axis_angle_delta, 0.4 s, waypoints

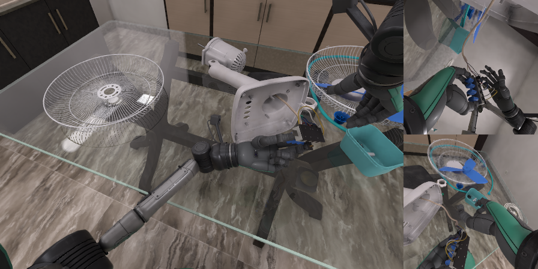R 469 -180 234, 3 27 -96, 51 -83 -22, 26, tips 65 66 99, 19 122 112, 2 94 127, -13 64 115, -22 47 90. L 430 -120 195, -14 -62 77, -34 76 55, 48, tips 11 -17 124, 25 -88 125, 5 -71 124, -10 -43 56, -22 -41 51. Camera 128 16 542, 62 14 -77, 20 -98 -2

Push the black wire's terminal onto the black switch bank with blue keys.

right position: 0.0 0.0 0.0; gripper: 2.3; thumb: -0.7 3.4 -2.2; index: 0.4 1.1 -0.5; middle: 0.2 4.9 -1.5; ring: -0.4 7.5 -1.1; little: -1.7 7.3 -0.1
left position: 0.0 0.0 0.0; gripper: 3.2; thumb: 0.7 -3.7 -1.2; index: -0.4 3.4 -0.6; middle: 0.0 0.3 -0.1; ring: 0.0 0.0 0.0; little: 0.0 0.0 0.0
